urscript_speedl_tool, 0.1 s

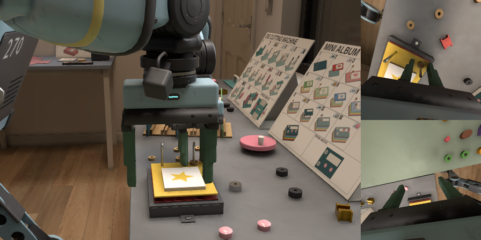R -13 203 460, 0 100 -1, -99 0 -12, 87. L 29 297 752, 1 100 0, 92 -1 38, 34. Base. Camera 348, 0 27 96, 100 0 0

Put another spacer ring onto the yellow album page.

speedl(in_tool([0.000, 0.000, 0.000, 0.00, 0.00, 0.00]), a=5) # right
rq_move(54) # right
speedl(in_tool([-0.002, 0.001, -0.037, 0.00, 0.00, 0.00]), a=5) # left
rq_move(177) # left
set_base([0.000, 0.000, 0.00])
